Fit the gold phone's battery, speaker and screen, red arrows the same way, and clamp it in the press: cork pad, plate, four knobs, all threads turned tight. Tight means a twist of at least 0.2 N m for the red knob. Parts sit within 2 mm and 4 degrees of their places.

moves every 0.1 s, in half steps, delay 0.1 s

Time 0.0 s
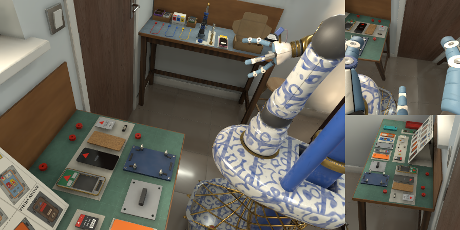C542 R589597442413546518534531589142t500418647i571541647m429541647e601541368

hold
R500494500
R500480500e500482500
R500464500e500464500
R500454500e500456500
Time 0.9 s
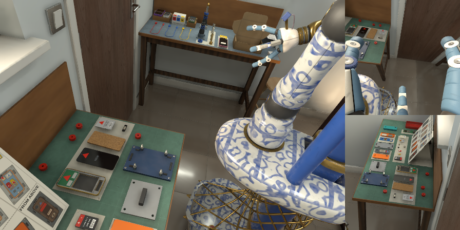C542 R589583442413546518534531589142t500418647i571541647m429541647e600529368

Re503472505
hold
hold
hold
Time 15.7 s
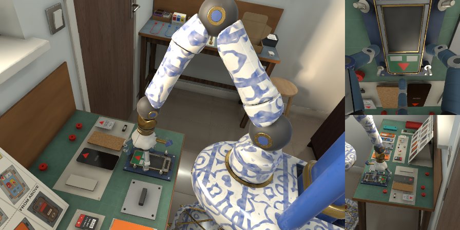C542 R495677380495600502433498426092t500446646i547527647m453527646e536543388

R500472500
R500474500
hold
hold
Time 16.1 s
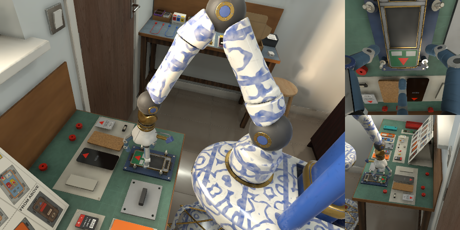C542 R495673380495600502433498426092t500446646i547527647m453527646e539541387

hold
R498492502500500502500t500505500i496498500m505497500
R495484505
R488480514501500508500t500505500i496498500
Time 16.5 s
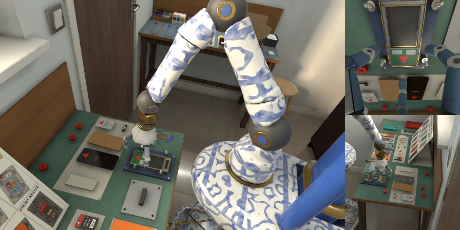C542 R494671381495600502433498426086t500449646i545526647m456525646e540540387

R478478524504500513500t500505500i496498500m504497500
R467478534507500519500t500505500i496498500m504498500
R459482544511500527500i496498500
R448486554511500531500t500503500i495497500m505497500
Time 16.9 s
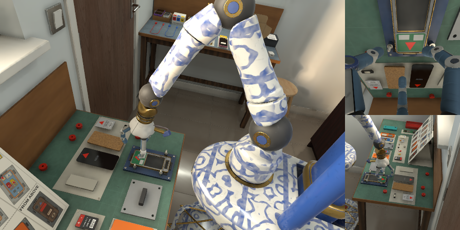C542 R487667388480598507434492426076t500455646i541524647m460523646e543537385

R439490559513500528500t500501500i498499500m501500500
R434494564512500520500
R430496567510500510500t500499500
R429500571504500499500
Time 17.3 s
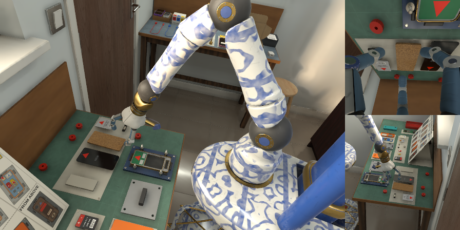C542 R475665400467593513435488425072t500456646i539522647m462522646e539538382

R427506573498500488500m499500500
R427510573492500477500
R428516567486500468500
R439522557484500466500
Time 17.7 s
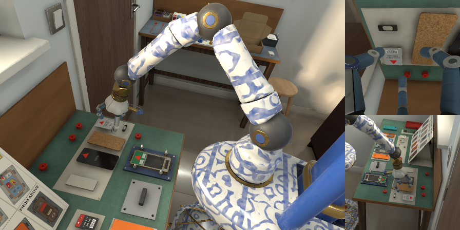C542 R457668417483598509434495425074t500455646i539522647m461522646e534559405

R449526547487498470500
R467528532490500479500
R483530519496500489500
R494518511499500496500
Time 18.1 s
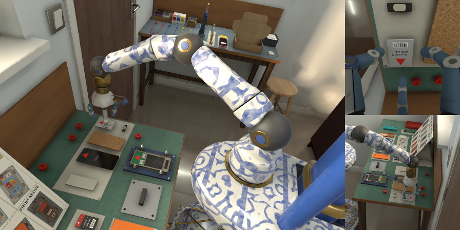C542 R450674424500600500434500425074t500455646i539522647m461522646e523579407

hold
hold
hold
hold
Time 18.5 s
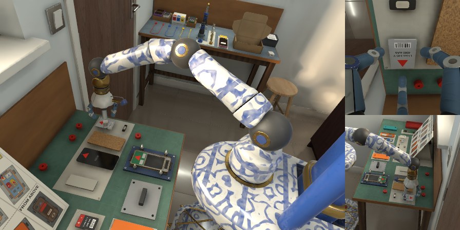C542 R450675424501600500434500425074t500455646i539522647m461522646e522580407

hold
R498498500
hold
R498498500
R500498500
hold
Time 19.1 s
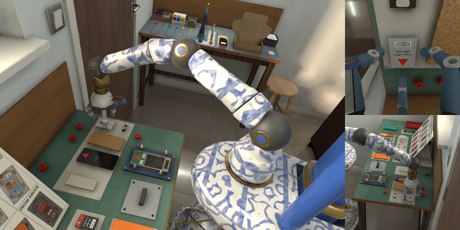C542 R450674424500600500434500425074t500455646i539522647m461522646e522581407

hold
R500510500
R502520498
R502522498
R502518500
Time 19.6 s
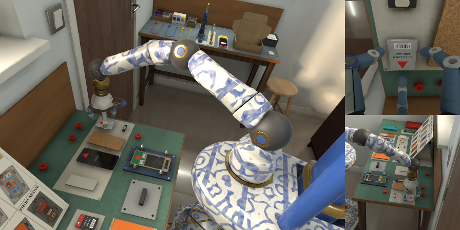C542 R450677424500600500434500425074t500455646i539522647m461522646e522581407

R500514500
R500510500
R500506500
hold
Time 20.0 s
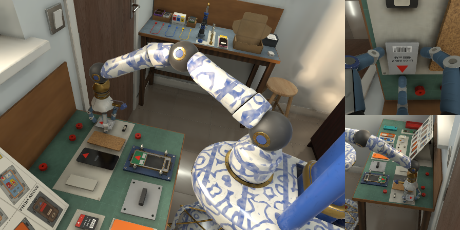C542 R450680424500600500434500425074t500455646i539522647m461522646e521584407

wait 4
R502500500
hold
hold
hold
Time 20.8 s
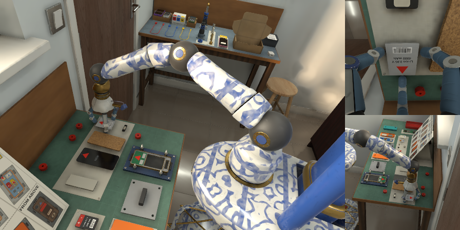C542 R450680424500600500434500425074t500455646i539522647m461522646e522583407

Rt500505500i496497500m504498500
hold
Rt500505500i495497500m504498500
Rt500505500i495497500m504498500
Rt500500501i499500500m504498500
Rt500501500i498499499m501499500
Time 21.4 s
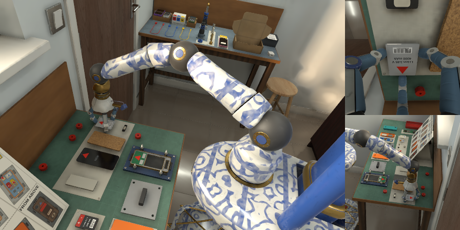C542 R450680424500600500434500425064t500460647i535520647m465520647e522583407

Rt500504499i494496498m505497499
Rt500509498i489493497m508495498
Rt500510497i488492497m511494497
hold
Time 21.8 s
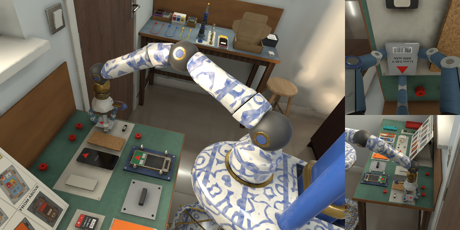C542 R450680424500600500434500425061t500461647i533520646m467519646e522583407

R500496500t500509498m509495498
R500492500
R500484500
R500478500
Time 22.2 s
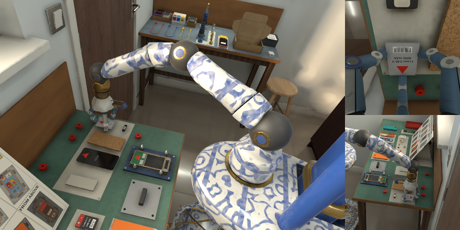C542 R450679424500600500434500425060t500461646i533520646m468519646e522583407

R500480500
hold
hold
Ri490491497
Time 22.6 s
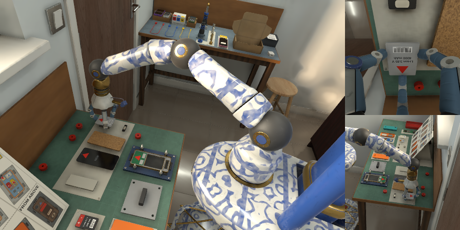C542 R450676424500600500434500425060t500461646i533520646m468519646e522581407

hold
R502494500
R504488497500500502500
R509480492503500506500e520472509
R516472487506500511500
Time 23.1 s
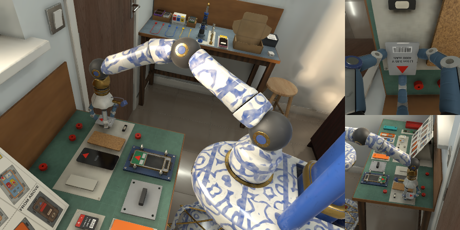C542 R450675424500600500434500425060t500461646i533519646m468519646e523580407

R528470477509500517500
R543470466512500524500
R557474454513500530500
R570480445514500532500
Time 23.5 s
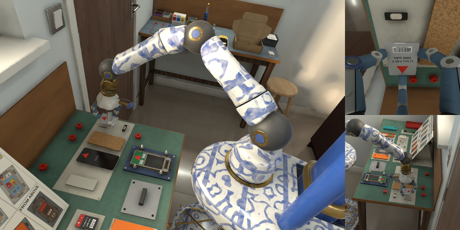C542 R457669418484598509434496425060t500461646i534519646m468519646e535557405

R568486446511500527500
R555492452507498517500
R542496462504498510500
R539500467501500508500
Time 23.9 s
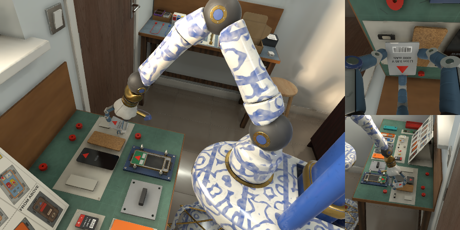C542 R470666408466593516436490424060t500461646i534519646m468519646e538541387

R548500461501500506500
R560496449498500500500
R564496446497500494500
R554504460494500487500
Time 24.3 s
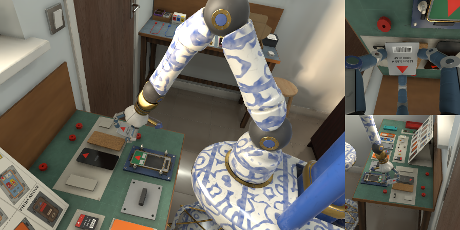C542 R481665398463592515437487424060t500461646i534519646m468519646e537535368

R537506469493500483500e545492573
R530502476493500485500e544498580
R532500474493500485500i490491497m507495498e535502563
R543506464490500475500e529510560
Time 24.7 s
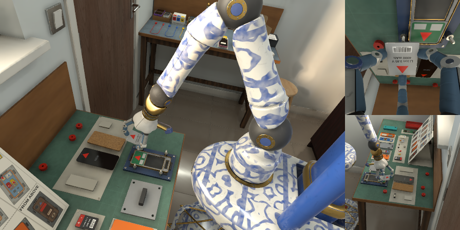C542 R490665391473596511435490424060t500461646i534519646m468519646e546534381

R558514449484498464500
R560518445484498466500
R553522452488500476500
R537528467493500485500
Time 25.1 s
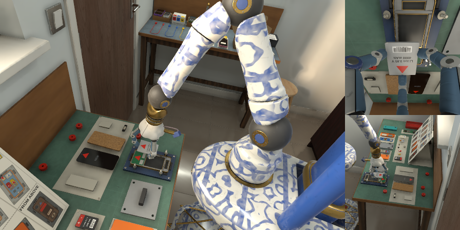C542 R502668381494600502434498424060t500461646i534519646m468518646e547537389

R521530482497500492500
R509520492499500496500
hold
hold
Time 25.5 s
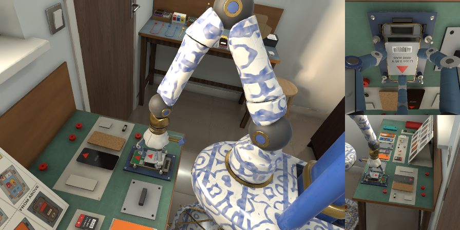C542 R506673377500600500434500425060t500461646i534519646m468518646e543539389

R500508502
R500516502500502500500
R498514500
R498508500
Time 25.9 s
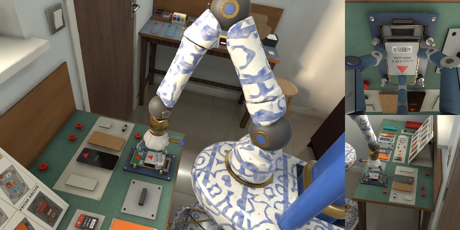C542 R507675377500600500434500425060t500461646i534519646m468518646e542540389

R500504500i490491497m506495498
hold
hold
hold
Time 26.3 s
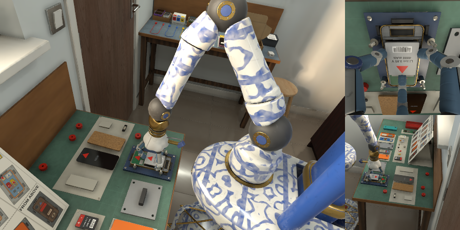C542 R506677377500600500434500425060t500461646i534519646m468518646e540541389

Rt500505499i495495499m503498499
Rt500501500i500500501m501500500
Rt500499500i501500500m499500500
Rt500498500i501501500m499501500
Rt500498500i501501499m498501500
Rt500497500i502501500m497501500
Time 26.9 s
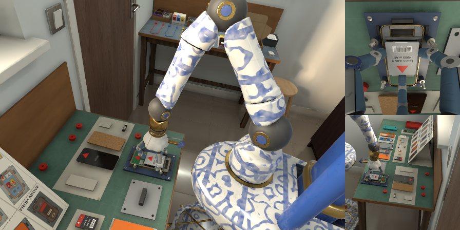C542 R506677377500600500434500425064t500458647i535520647m466519646e540541389

Rt500497500i504502500m495503500
Ri503502500
hold
hold
